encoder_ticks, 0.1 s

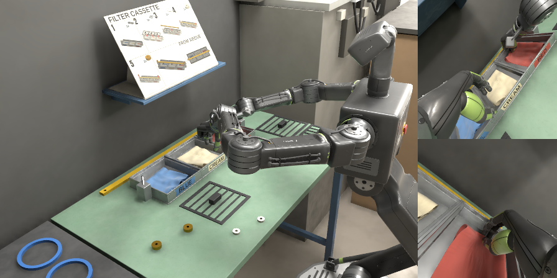R joints 73 22 -83 69 25 -57 70, 702 -119 25, 28 -3 -96, 95 -10 28, 0, tips 14 43 122, 24 57 125, 6 57 124, -11 43 56, -22 42 51. L joints 97 47 -97 102 70 -47 34, 563 137 131, 12 -7 -99, -86 49 -14, 36, tips 14 -21 125, 24 -72 125, 7 -72 126, -10 -40 66, -22 -39 60. Torso joints 366. Base. Camera -173 1318 915, 47 -74 -48, -86 -51 -5
2876,2294,1104,2828,2338,1399,2845,0,14,43,122,24,57,125,6,57,124,-11,43,56,-22,42,51,3146,2588,942,3209,2847,1514,2437,36,14,-21,125,24,-72,125,7,-72,126,-10,-40,66,-22,-39,60,366,0,0,2048

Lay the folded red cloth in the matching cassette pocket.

2876,2296,1105,2833,2337,1395,2847,0,18,62,113,21,46,121,6,47,119,-11,43,56,-22,42,52,3146,2588,942,3209,2848,1514,2437,36,15,-22,125,24,-72,125,7,-71,126,-10,-40,65,-22,-40,59,366,0,0,2048
